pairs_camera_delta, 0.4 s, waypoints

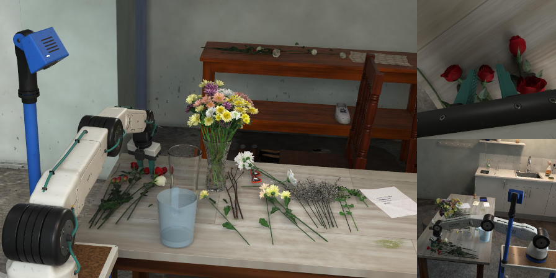R -227 111 2364, 3 78 62, 92 22 -33, 34. Camera 1000, 3 -93 -37

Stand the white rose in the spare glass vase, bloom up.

position x=+3 y=-43 z=-41 rotation rx=+0.7 ry=+4.3 rz=+3.8 grip=+9
